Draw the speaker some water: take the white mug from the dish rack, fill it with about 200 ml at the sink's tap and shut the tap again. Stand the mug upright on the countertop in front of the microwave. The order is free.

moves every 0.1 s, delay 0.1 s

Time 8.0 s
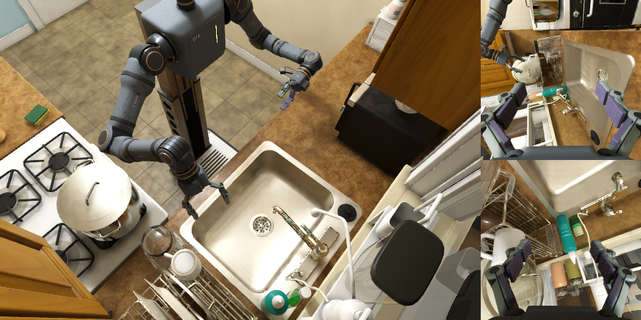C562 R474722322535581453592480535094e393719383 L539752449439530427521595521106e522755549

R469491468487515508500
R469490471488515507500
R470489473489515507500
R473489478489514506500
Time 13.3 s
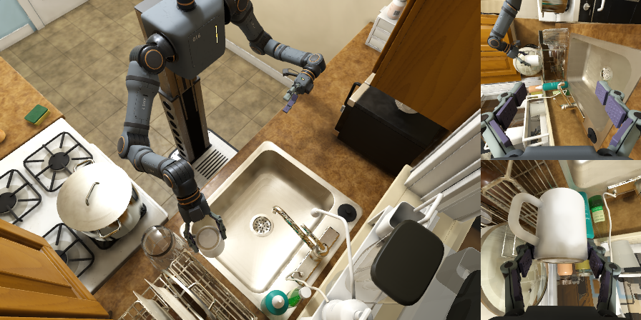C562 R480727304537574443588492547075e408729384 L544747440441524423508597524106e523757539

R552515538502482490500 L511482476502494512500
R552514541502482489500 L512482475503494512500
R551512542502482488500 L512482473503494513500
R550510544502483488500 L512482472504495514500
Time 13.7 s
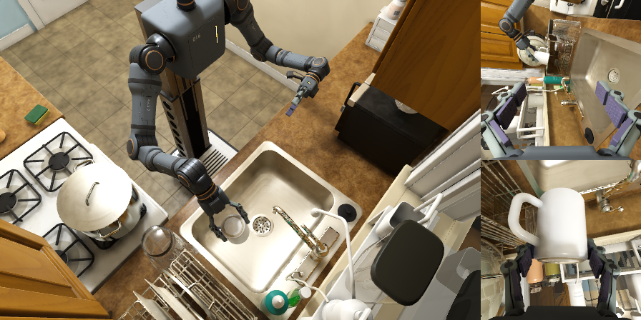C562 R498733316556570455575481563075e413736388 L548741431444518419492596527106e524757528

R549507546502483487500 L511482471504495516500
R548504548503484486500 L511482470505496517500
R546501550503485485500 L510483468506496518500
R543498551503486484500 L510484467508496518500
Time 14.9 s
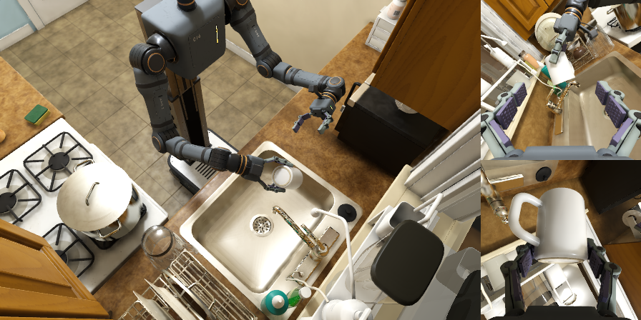C562 R537733359594533492525451583075e427754409 L557729397443508418437560549106e529744494

R512486526503495489500 L494496471514500517500
R511487524503496489500 L486499468510500512500
R510487522503497490500 L478501464
R506490515501498493500 L473502463
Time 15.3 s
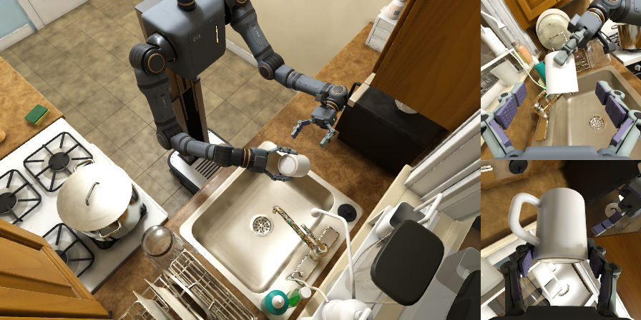C562 R541729368598521497514446583075e430756414 L554728386441509419428539557106e528738486

L473502466
L477502472
R499498502 L482502478
L489501487
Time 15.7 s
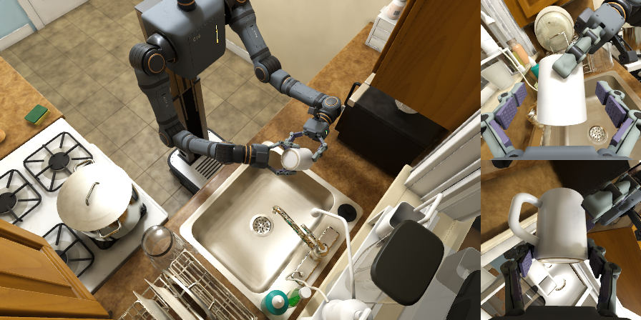C562 R543727370599517499510445583075e430757415 L546729374441509419427538557106e524735479

L494499495500500500500
hold
L500498503
hold
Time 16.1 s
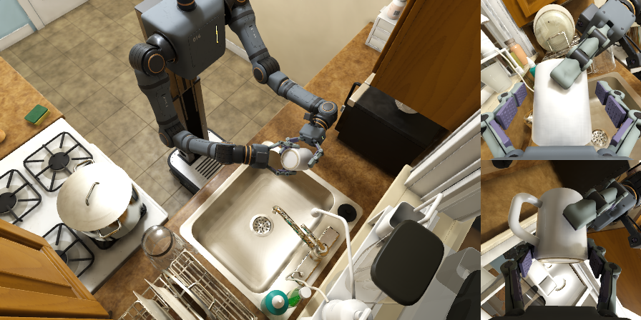C562 R543727370599517499510445583075e431757416 L544730371441509419427538557106e524734478

L499499503500500500460
L499499502500500500460
L499499502500500500460
L499499502500500500460
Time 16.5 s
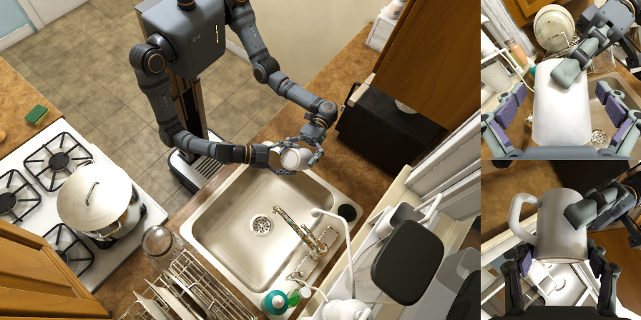C562 R543727370599517499510445583075e431757416 L544730371441509419427538557100e524734478

L499498502500500500460
L499498502500500500460
L499498502500500500490
L499498502499500500490
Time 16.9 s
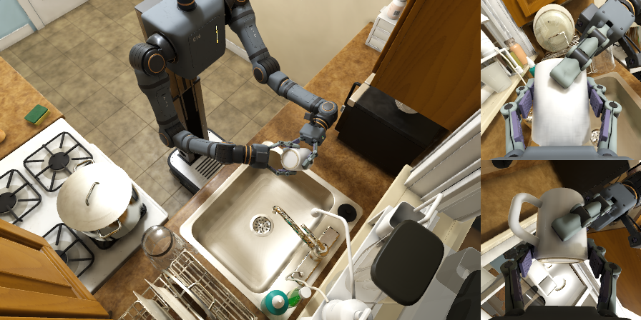C562 R543727370599517499510445583075e431757415 L544730371441509420427538557075e524734478

L499498502499500500490
hold
hold
hold
hold
hold
R499499502501500500531
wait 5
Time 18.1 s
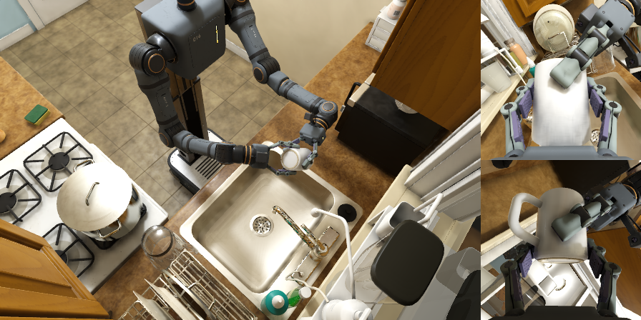C562 R543727370599517499510444582079e430757415 L544730371441509420427538557075e524734478

hold
hold
hold
hold
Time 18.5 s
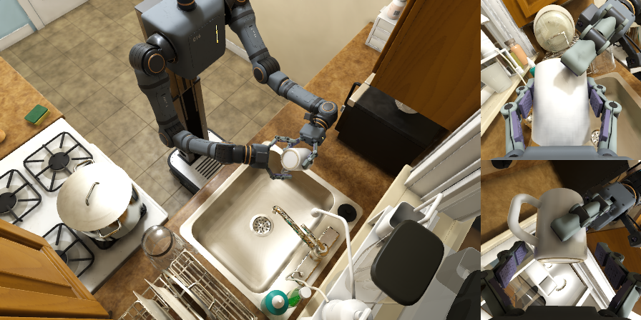C562 R543727370599517499510444582106e430757415 L544730371441509419427538557075e524734478

R497498501
R483496501 L499499502500500499500
R467494502499499500500 L499499502499500498500
R456496504498497501500 L498502503497501492500
R456499505496495502500 L497504504494503486500
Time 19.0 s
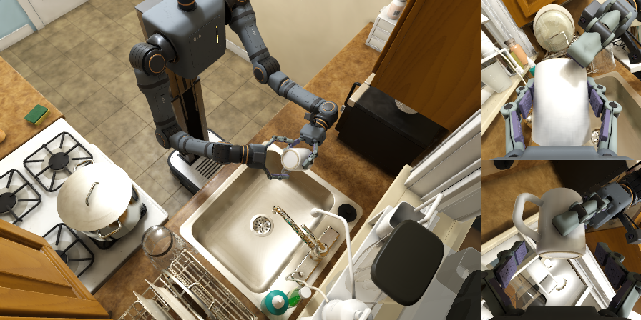C562 R537726370599517499510444583106e419756411 L544730371441509420428539557075e524734478

R465503504495494503500 L497507505491504481500
R476506503494493503500 L499508505490505480500
R486507503494493503500 L500509505490505480500
R492507503494493503500 L501508505490505480500
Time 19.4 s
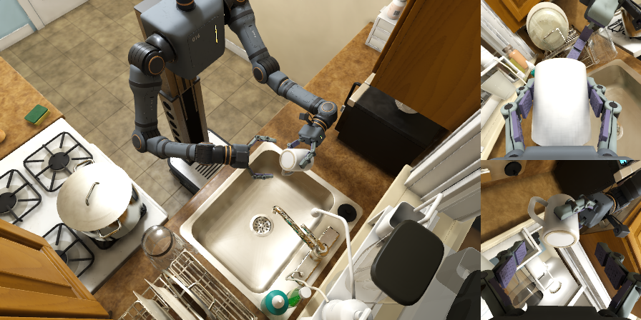C562 R525727371598520505506449586106e405750405 L543733372440514421441559555075e524734478

R495507503494493503500 L500508506490506479500
R497508503494493504500 L498507506490506479500
R499507503494493504500 L498508506490507480500
R502507502494493504500 L498508506490507480500
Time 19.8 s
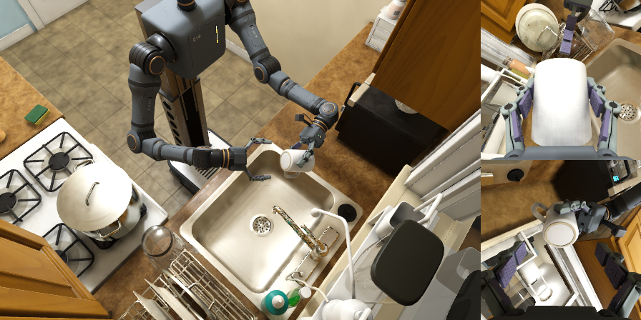C562 R523730371596525511501456590106e405749403 L543736373439520423461577551075e525733478

R504507502494493504500 L499508506489507480500
R505507503494493504500 L500508507489507480500
R505506503494494504500 L499508507489507481500
R505505503495494503500 L499508507490508481500
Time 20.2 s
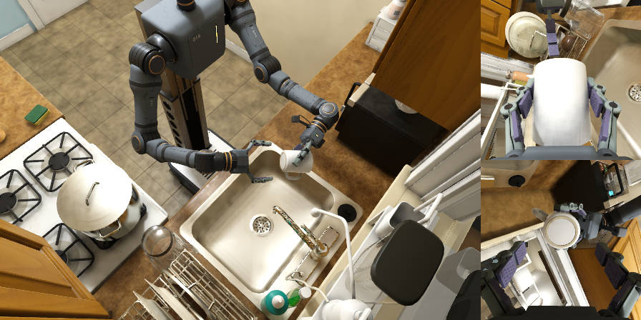C562 R525733371594530517495462592106e410750403 L543740374438525426485589542075e525733478

R505504502495494503500 L498507507490508481500
R505504502494493503500 L499507507490509480500
R506503502494493504500 L499508507489509481500
R506503503494493504500 L500508507489509481500
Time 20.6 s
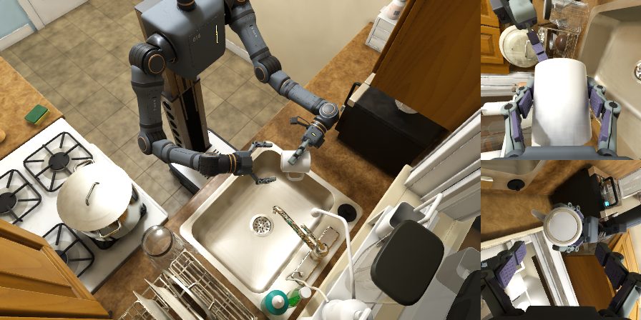C562 R527735372591534522489468594106e416750403 L543743376437530429510594531075e525733478

R506502503494493504500 L500508507489510482500
R505502503494493504500 L500507507490510482500
R505501504494493504500 L499507508490510482500
R505500504494493504500 L499507508489510482500
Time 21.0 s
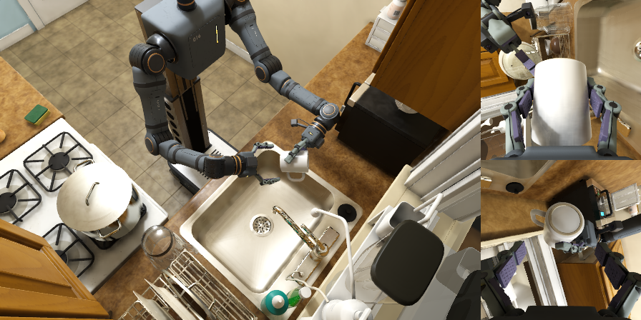C562 R529737372587540527482473595106e423750402 L543746377436535432533593517075e526732478

R505499504494494503500 L499507508489511482500
R505499503494494503500 L500507508489512482500
R504499503494494503500 L500507508489512482500
R504499504494493504500 L500507508489512483500
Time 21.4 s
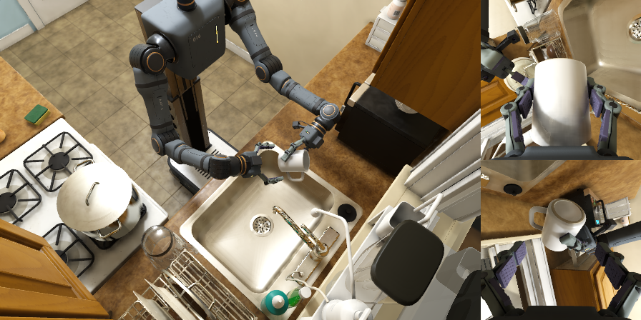C562 R531737373583545531476479595106e429749402 L543749379435541435554584500075e526732478

R504498505494493504500 L500507508489512483500
R503498505494493504500 L500507508489512483500
R503498505494493504500 L500507509489512483500
R502497506494493504500 L500507509489513484500
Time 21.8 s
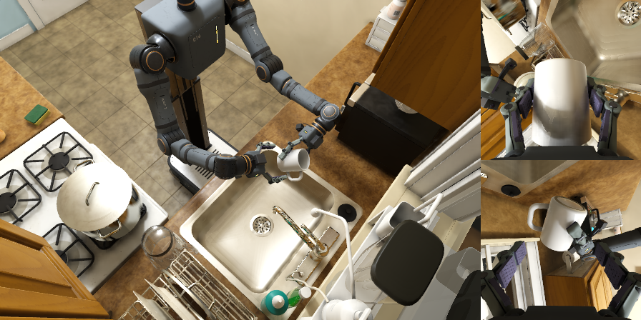C562 R532737374579551535469484594106e435747401 L543753381435546439568571481075e526731478

R502497506494493504500 L500506509489513484500
R502497506494493504500 L501506509489514485500
R502497506494493504500 L501506509489514485500
R501497507494493504500 L500507510489514485500
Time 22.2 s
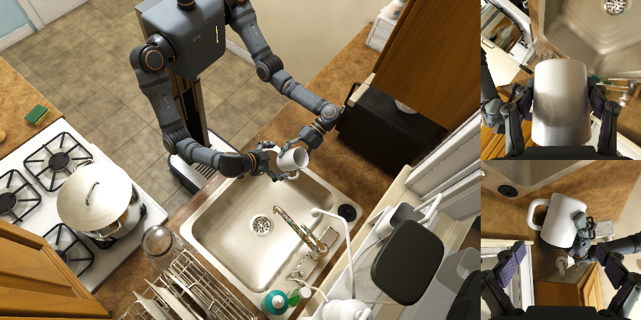C562 R533736375573557537462489592106e440745401 L544755384435550443575553461075e527731478

R501497509494493503500 L500507510489514485500
R501497510494493503500 L500507510489514485500
R502499511494493504500 L500506510489515485500
R503500512494493504500 L501505510489515486500
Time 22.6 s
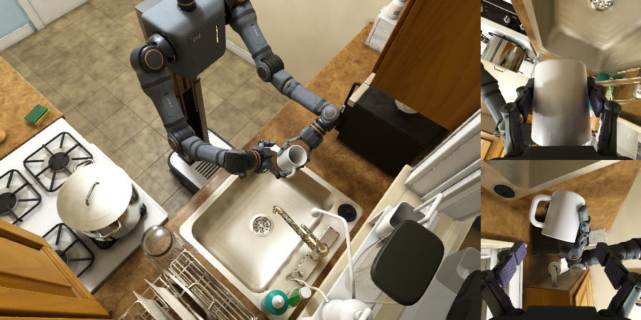C562 R534736377568563539454494589106e445744402 L544758386435555447575534443075e527731478

R505503514494493504500 L501505510489516486500
R507506516494493504500 L501505510489515487500
R511512520494493504500 L501506510489515487500
R514517522495494503500 L500505509490515488500
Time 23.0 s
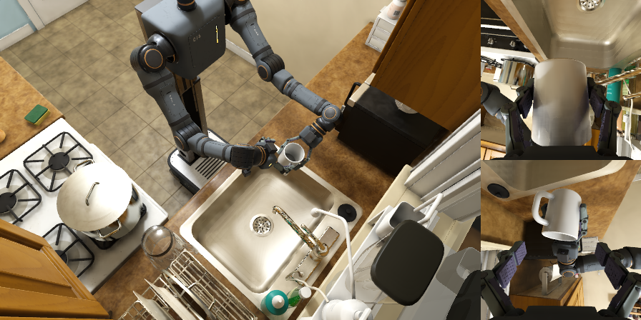C562 R536738382561568540447498585106e451743406 L545761389435559452566513426075e528730478

R519523524496496502500 L500503508493511491500
R521527522 L500501505495507494500
R520526519499499501500
R517521514
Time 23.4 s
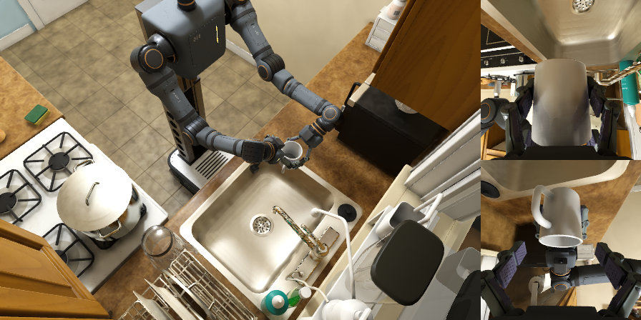C562 R543746389557572540443500582106e457745414 L545763390435562455557500418075e528730478

R510512509
hold
hold
hold
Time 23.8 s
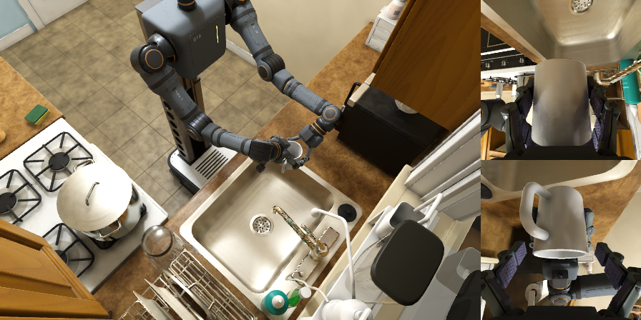C562 R546750392557572540443499582106e458746417 L545763390435562455557500418075e528730478

hold
hold
L498497503
hold
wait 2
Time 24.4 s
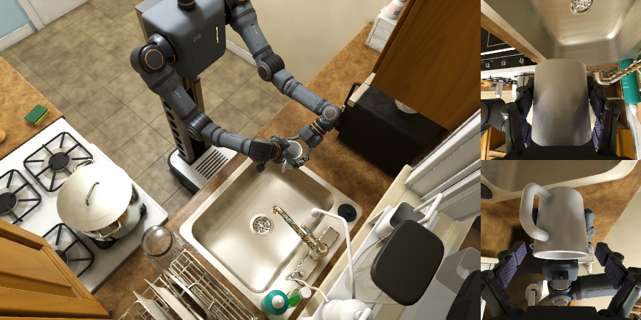C562 R546750391557572540443500582106e458746417 L545763391436562455557500418075e528731478

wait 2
R499503502e501502499 L499501502e503498498
R499510502e501509499 L499508502e503505498
R499519502e501517499 L499517502e503513499
R499526501e501523499 L499526502e503519499
